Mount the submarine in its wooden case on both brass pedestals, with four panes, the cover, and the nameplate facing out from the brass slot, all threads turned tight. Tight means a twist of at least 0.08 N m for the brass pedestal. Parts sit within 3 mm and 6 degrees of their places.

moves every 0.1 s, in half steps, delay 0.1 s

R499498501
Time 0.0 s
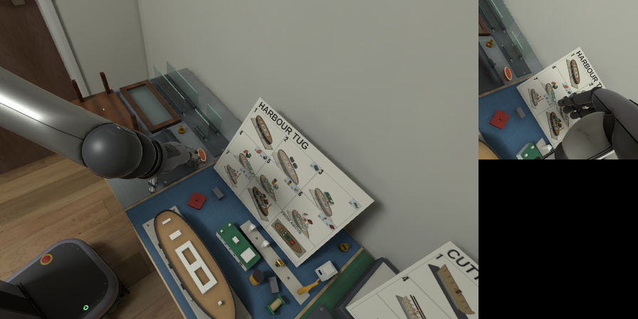C553 R481614325500600500563500577080t513490603i518589604m503590605r489590602e397554320

hold
Ri501500500r500491501
Rm501500500r500464495
Ri502500500m502500500r502447472
Rr502458456
Rr502483465
Rr501497483
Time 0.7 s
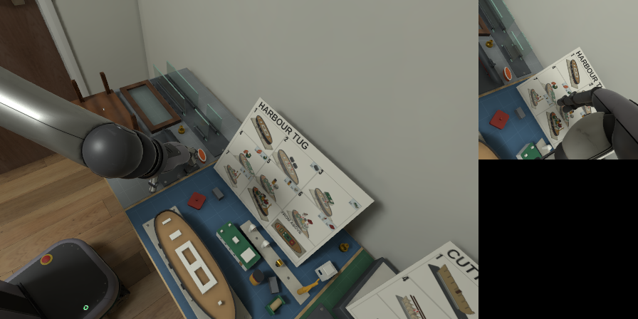C553 R481614325500600500563500577080t513490603i520589604m505590605r491534568e397554320

Rr500499494
Rt500501500i500499500m500499500r500500495
R495506488t500509501i500488501m500491500
R489518470500504500500t500512501i500485501m500488500
R483534443500506500500t500514501i500487500m500488500
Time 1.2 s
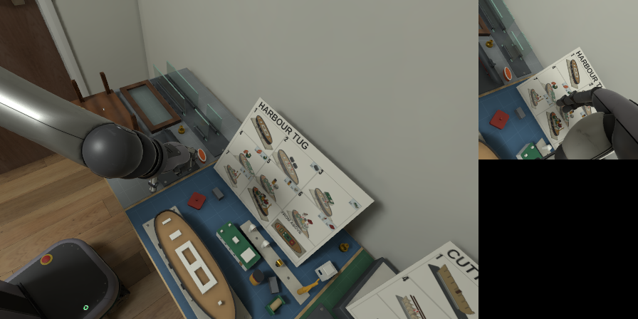C553 R480614324500600500563500577075t513495604i520581605m505584605r491534555e397553319

R476550417500510500500t500513500i500489500m500488500
R472560401500510500500t500511500i500495500m500488500
R470566392500512500500t500506500i500495500m500495500
R468568391500512500500t499500500i500499500m500498500e534494472
R468568391499512501500t500509499i500494500m500496499r500500499e547504487
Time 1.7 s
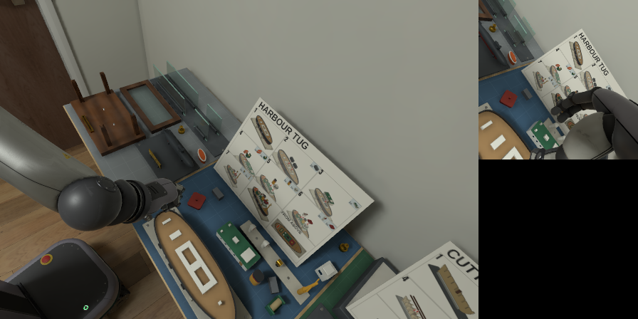C553 R476626305500600501569499573044t513511605i520568605m505569605r492534555e401551312

R468568394497512500500t500502500i500498500m500497500r500500501e560512491
R468566394497510500500t501510499i500494499m500494499r500500499e571518489
R470566392499512499500t500498500i500501500m500500501r500500501e577516468
R471566391500512500500m500501500e575512445
R472560401500510500500e564508431
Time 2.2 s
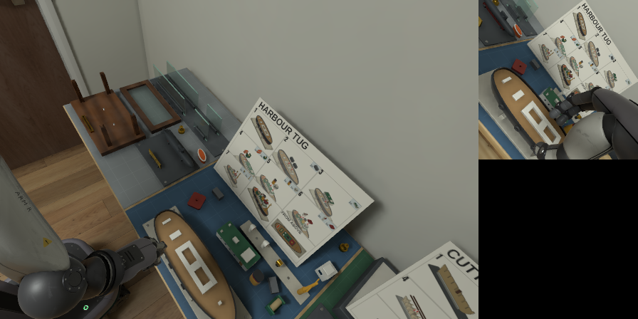C553 R469640282500600501575499567035t513516604i520564605m505564605r492534555e415553307

R475550420499508501500m500501500e556512443
R481532447497506500500e541512468
R490516474e525510488
R495506491
hold
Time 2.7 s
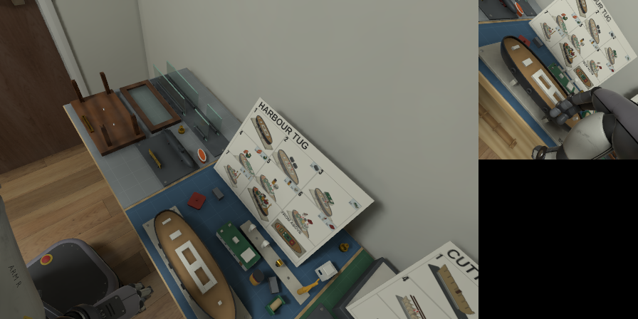C553 R465649268500600500578500563040t512513604i520565605m505566605r491534556e423555299

hold
hold
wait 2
R498496504
hold
hold
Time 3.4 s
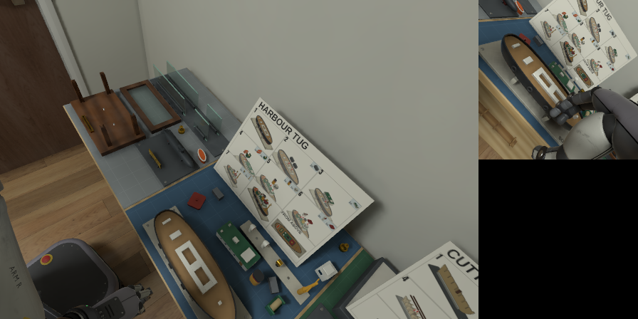C553 R465649268500600500578500563040t512513604i520565605m505566605r491534556e423555299

hold
hold
B500499501
B500494503
B501484509
B502473515
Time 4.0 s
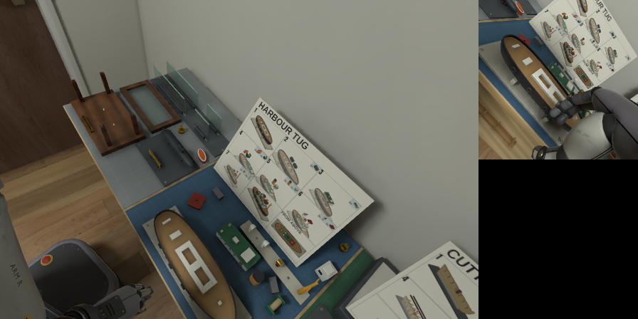C553 R467648269501600500577500564040t512513604i520565605m505566605r491534556e425555299

B503462521
B503453526
B504445531
B505439534
B505434536
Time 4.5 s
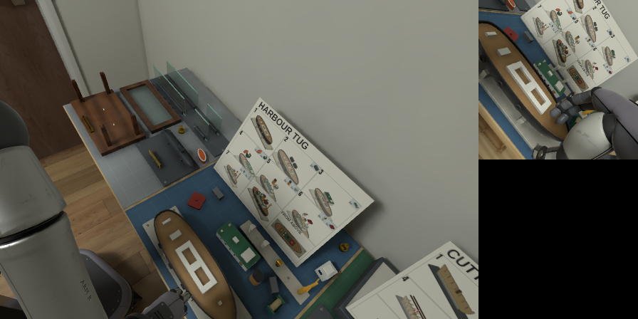C553 R491649266500600500571500571040t512513604i520565605m505566605r491534556e446555292

B505432538
B506430539
B506431539
B506433538
B505438535
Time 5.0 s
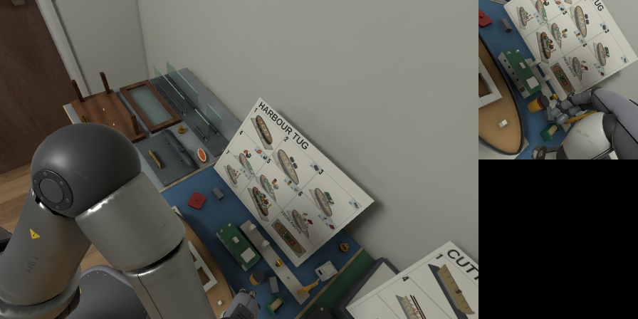C553 R524649267500600500560500580040t512513604i520565605m505566605r491534556e476555287

B504443532
B503451528
B503460523
B502470517
B501480511
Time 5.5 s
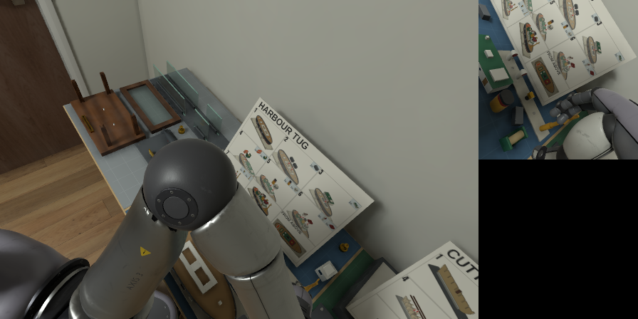C553 R546649271500600500552500585040t512513604i520565605m505566605r491534556e496555286

hold
hold
hold
hold
hold
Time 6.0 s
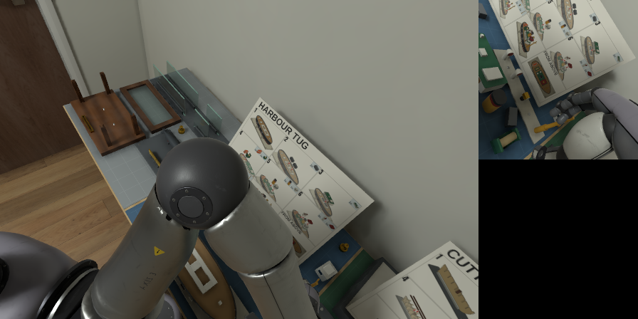C553 R547648271501600500552500586040t512513604i520565605m505566605r491534556e497555286

R521498514
R541492530
R571488551
R593488567
R608486577
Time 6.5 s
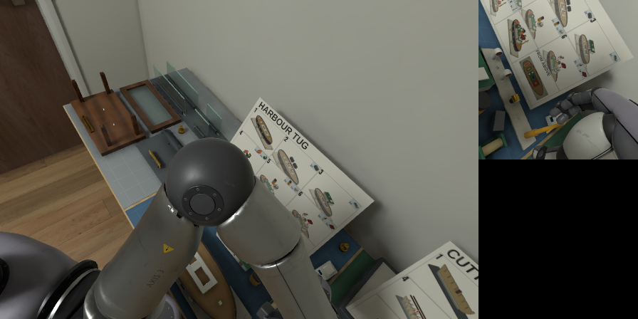C553 R558647278500600500551500586040t512513604i520565605m505566605r491534556e500558289

R612486579500502500500
R614484580
R614484580
R614484580
R612486582
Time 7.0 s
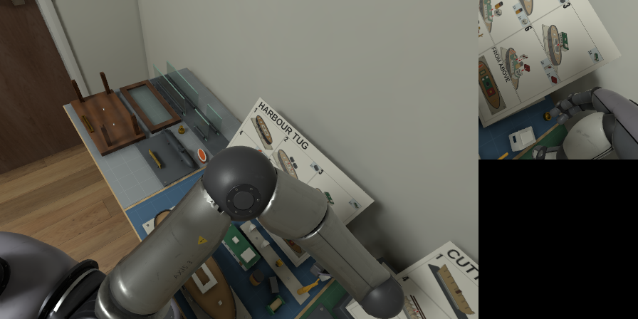C553 R583644295499600499552501585040t512513604i520565605m505566605r491534556e510568293

R611488583
R608494583
R601512578
R589536571
R561566550
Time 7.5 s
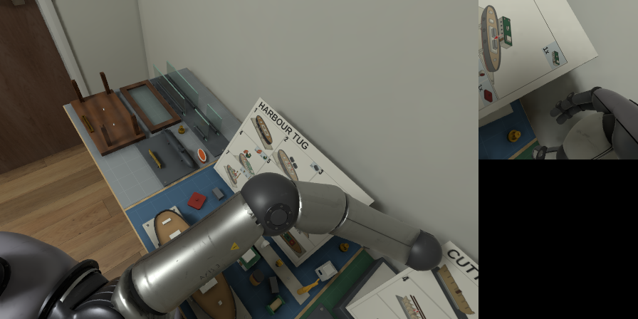C553 R605646311499600499552501585040t512513604i520565605m505566605r491534556e524585294

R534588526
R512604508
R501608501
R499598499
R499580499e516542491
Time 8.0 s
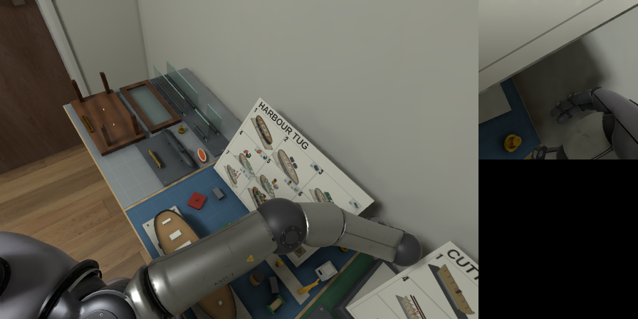C553 R610666315500600499552501585040t512513604i520565605m505566605r491534556e530599293

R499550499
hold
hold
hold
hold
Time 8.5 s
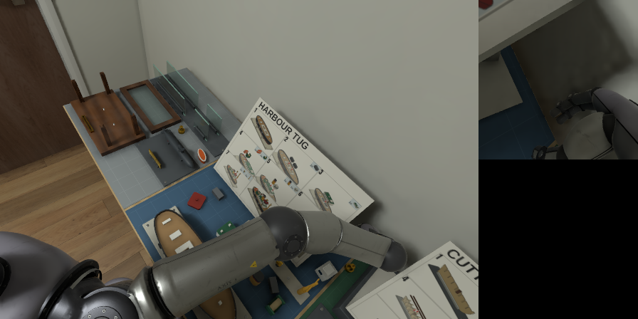C553 R610673315500600500552500585040t512513604i520565605m505566605r491534556e531602292

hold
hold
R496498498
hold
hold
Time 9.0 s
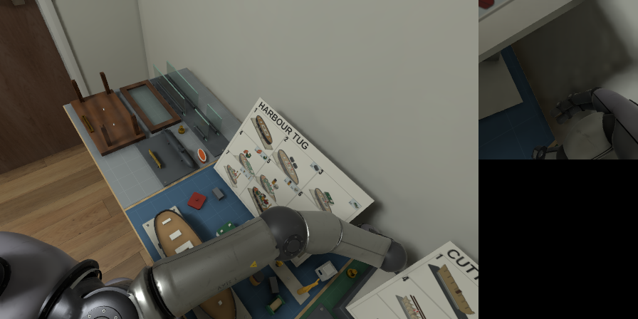C553 R610673315500600500552500585040t512513604i520565605m505566605r491534556e531602292

hold
R498494483497506494500t500504500i500496500m500496500
R498490462492512488500t500505500i500495500m500495500
R497484435485520478500i500495500m500495500
R495480418479524471500t500501500i500499500m500498500
R495480418479524471500t501509499i500495499m500496499r500500499
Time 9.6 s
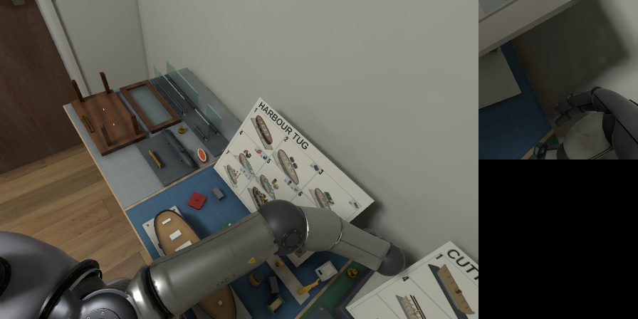C553 R610672308508600494558500581030t512518604i520560605m505561605r491534556e528595294

R496484430481520476500t500502500i500498500m500498500
R498490456t500507499i500496499m500496499
Rt500498500i500501500m500500501
R497498494m500501500
Rt500497501
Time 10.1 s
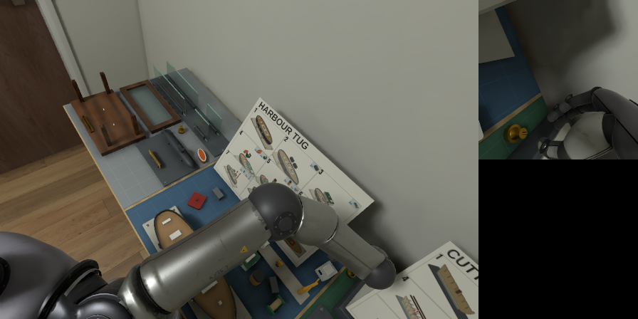C553 R610669296519597483567500574023t513522604i520558605m505558605r492534555e525590296

hold
hold
R499516501t500502500m500499500
R500536500499500499500t500509498i500497500m500496499r500500499
R500554500t500503499i500500501m500499500r500500501
R499560499t500507498i500497499m500498499r500500499
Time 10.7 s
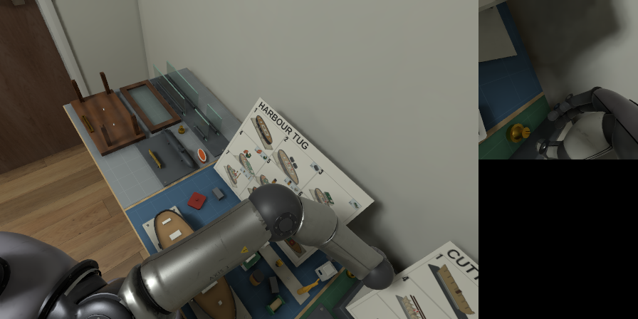C553 R610673296519597483567500575019t513525604i520557605m505557604r492534555e526593296

R497554500t500496501i500499500m500501501r500500501
R497542500
R499524499i500501501
hold
hold
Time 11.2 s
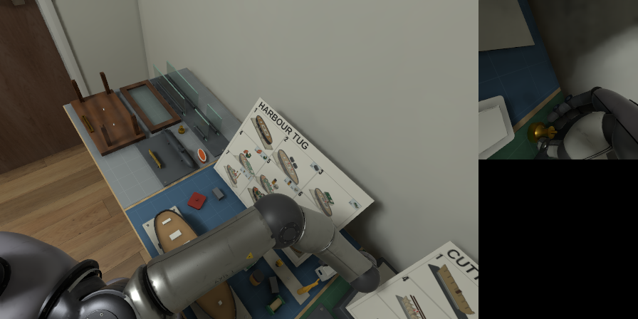C553 R610683296519597483567500574022t513522604i520557606m505558605r492534556e528598295

hold
Rt500504500i500495500m500496500
Rt500505500i500494500m500495500
Rt500505500i500493500m500495500
Rt500504500i500493500m500495500
Rt500504500i500493500m500495500
